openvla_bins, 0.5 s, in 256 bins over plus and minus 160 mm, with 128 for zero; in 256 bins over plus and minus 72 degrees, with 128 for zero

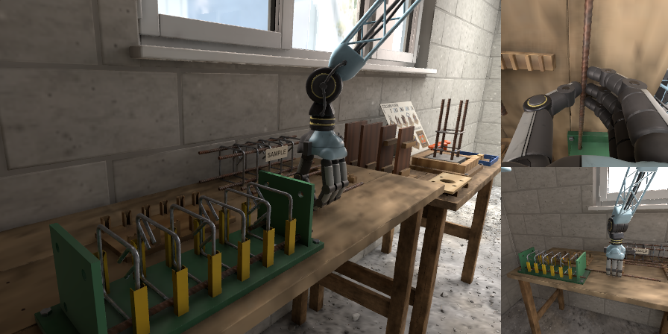R 169 79 871, -1 97 25, 71 18 -67, 4, tips 0 -16 176, 30 11 178, 0 11 178, -30 11 178. Camera 318, 2 -97 -25

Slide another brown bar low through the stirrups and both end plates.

79 142 83 118 129 123 0 128 128 128 128 128 128 128 128 128 128 128 128
